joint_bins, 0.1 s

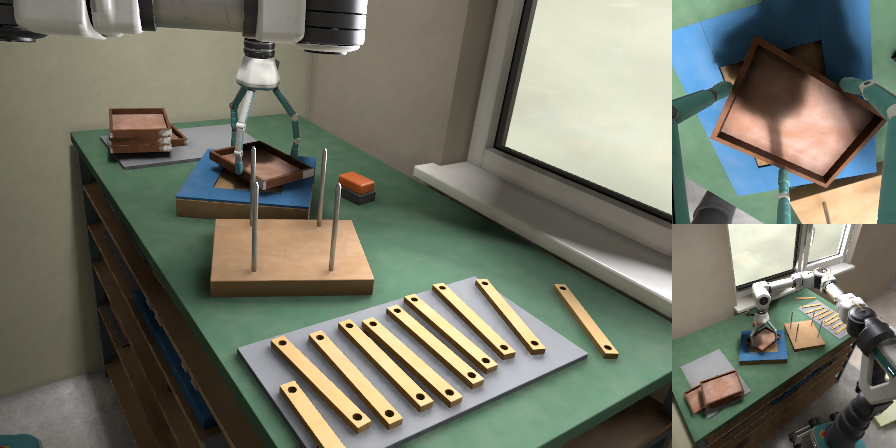R joints 81 93 -84 100 -90 83 -30, 402 -517 884, 2 1 -100, -81 -59 -3, 142, tips 0 -72 201, 68 38 200, -71 41 200. Torso joints 325. Base. Camera -731 -482 1290, 88 -17 -44, -15 -99 8

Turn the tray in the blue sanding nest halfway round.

127 128 129 128 128 128 114 185 128 128 128 127 129 128 128 128 128 128 128 128 128
